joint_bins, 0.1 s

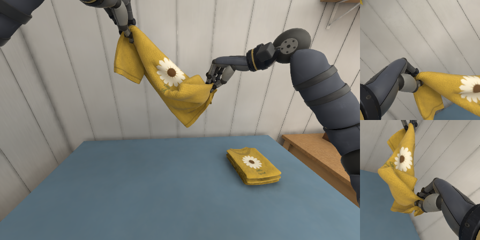R joints 96 43 -47 87 91 -70 1, 599 -153 445, 35 36 -87, 61 62 50, 0, tips 16 39 125, 23 54 127, 3 52 127, -13 47 122, -28 49 109. L joints 123 27 -64 82 59 -80 45, 599 88 589, 62 -12 -77, -76 13 -63, 0, tips 12 -44 123, 22 -48 125, 4 -53 128, -12 -47 122, -28 -88 110. Torso joints 595. Base. Head -5 25. Camera 142 -8 539, 90 -8 -42, -9 -100 0

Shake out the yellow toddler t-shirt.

128 128 128 128 128 128 128 0 128 128 128 128 128 128 128 128 128 128 128 128 128 128 128 128 128 128 128 128 128 128 0 128 128 128 128 128 128 128 128 128 128 128 128 128 128 128 128 128 128 128 128 128
